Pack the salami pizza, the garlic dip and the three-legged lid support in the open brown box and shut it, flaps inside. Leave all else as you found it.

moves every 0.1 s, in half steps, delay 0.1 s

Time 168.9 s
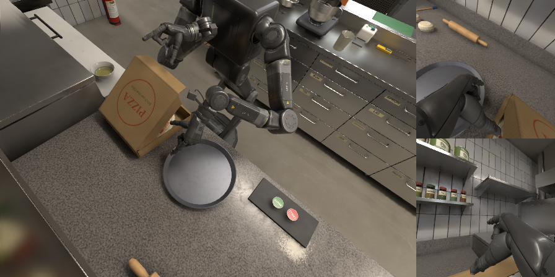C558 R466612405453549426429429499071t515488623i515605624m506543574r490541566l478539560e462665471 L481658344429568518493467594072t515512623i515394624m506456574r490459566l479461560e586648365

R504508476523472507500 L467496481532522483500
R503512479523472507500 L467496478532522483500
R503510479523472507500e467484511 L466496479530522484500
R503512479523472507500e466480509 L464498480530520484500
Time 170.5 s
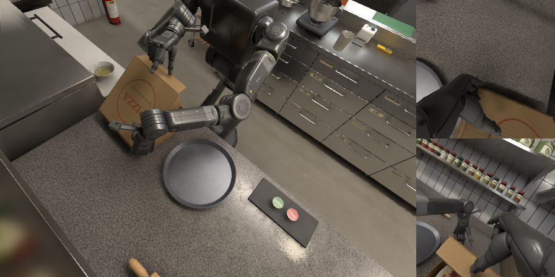C558 R470621391484579441461440431071t515488623i515605624m506543574r490541566l478539560e443652474 L445667346457562566507430571072t515512623i515394624m506456574r490459566l479461560e538635369

hold
hold
hold
hold
hold
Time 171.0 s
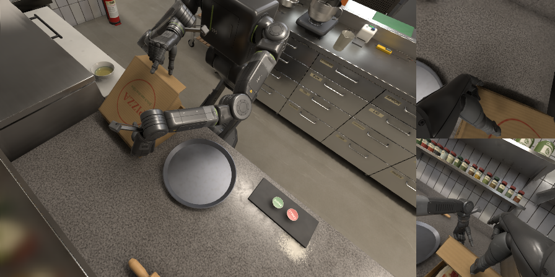C558 R470621391484579441460440431071t515488623i515605624m506543574r490541566l478539560e443652474 L445667346457562566507430571072t515512623i515394624m506456574r490459566l479461560e537635369

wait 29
R501510497502502499500e490492504 L504504514499502498500
R501524494505502497500e483486506 L505510523500504496500
R503536498507502496500e486496511 L504510521
R508542505507500496500e498512515
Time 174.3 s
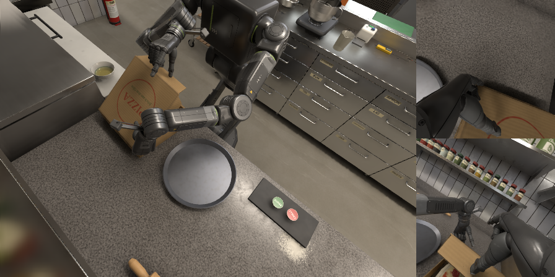C558 R470625390484581443459442430072t515488623i515605624m506543574r490541566l478539560e441650475 L446669348459563566507430571073t515512623i516393623m506456574r490459566l479461560e538636369

R508548509507500496500e505522520 L501500506
R508548509505500497500 Li500502501
R507548507505500497500
R506548506505500497500 Li499503501
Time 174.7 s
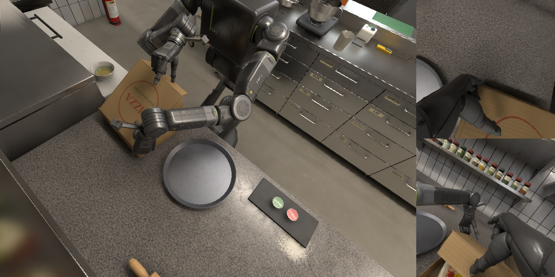C558 R472635391486584447457447427073t515486622i515605624m506543574r490541566l478539560e442655479 L446669349459563566507430571073t515512623i516393623m506456574r490459566l479461560e538636369

R502550503507500496500
R500550500507500496500t500503501 Li498503501
R499548498507500496500t499504501
R498548497507500496500t499506502 Li498504501
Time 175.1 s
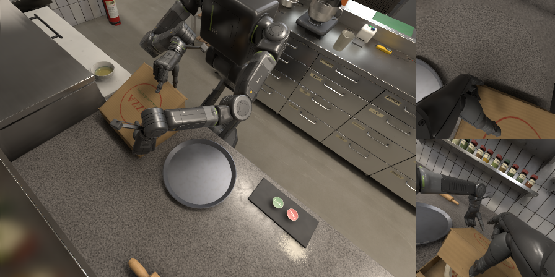C558 R472643392489586451456451425075t516484622i515605624m506543574r490541566l478539560e444658481 L446669349459563566507430571073t515512623i516393623m506456574r490459566l479461560e538636369

R495548496510500496500e501510516
R495546496510500496500t498509503e501508513
R495544496510500494500t498510503e502508511
R496542498510500494500t497512504e504510507 Li498505501
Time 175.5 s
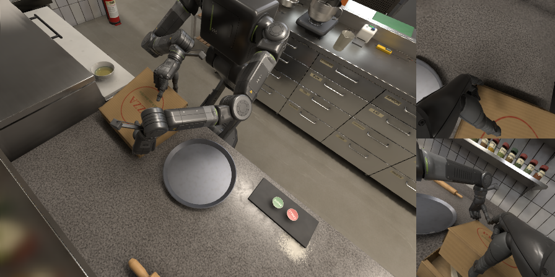C558 R472654391493590458454460421077t516482621i515605624m506543574r490541566l478539560e445661484 L446669349459563566508430571073t515512623i516393623m506456574r490459566l479461560e538636369

R496538498512502493500t497512504e503506505
R496536498510502494500t497513504
R496522498507500496500t497513504
Rt497514504 Li498506502
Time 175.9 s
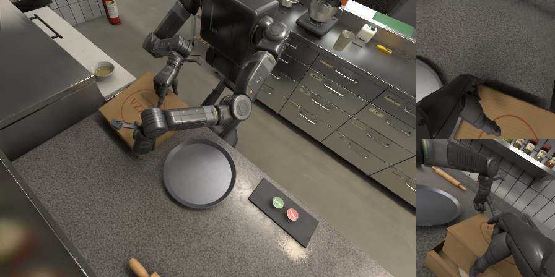C558 R473661391497594465452468418075t515485622i515605624m506543574r490541566l478539560e446662485 L446669348459563566508430571073t515512623i516392623m506456574r490459566l479461560e538636369

Rt498514504 Li498507502
L503498505i498509502
Rt497514504 Li497510502
Rt497515504 Li497511503
L501498506502500499500i497513503
